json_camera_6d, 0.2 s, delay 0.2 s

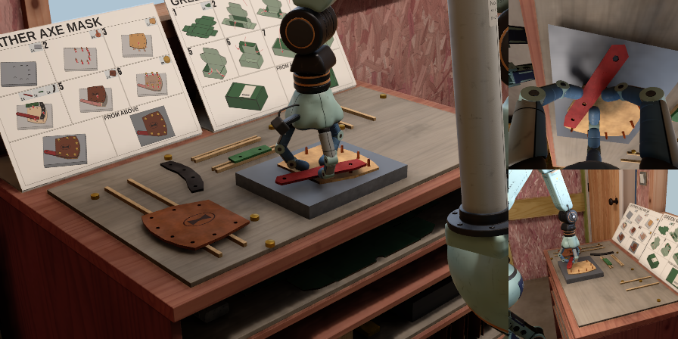R 107 3 1438, 8 91 41, -34 -37 87, 29, tips 0 -25 133, 18 11 132, -18 12 132. Base. Camera 630, -4 -92 -40
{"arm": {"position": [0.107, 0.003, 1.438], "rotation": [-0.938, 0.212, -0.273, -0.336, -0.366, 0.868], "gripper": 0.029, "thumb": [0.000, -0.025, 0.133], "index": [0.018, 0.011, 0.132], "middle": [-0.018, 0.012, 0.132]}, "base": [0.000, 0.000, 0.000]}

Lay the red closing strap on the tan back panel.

{"arm": {"position": [0.107, 0.012, 1.442], "rotation": [-0.938, 0.212, -0.274, -0.336, -0.366, 0.868], "gripper": 0.014, "thumb": [0.000, -0.020, 0.131], "index": [0.018, 0.009, 0.131], "middle": [-0.017, 0.009, 0.131]}, "base": [0.000, 0.000, 0.000]}
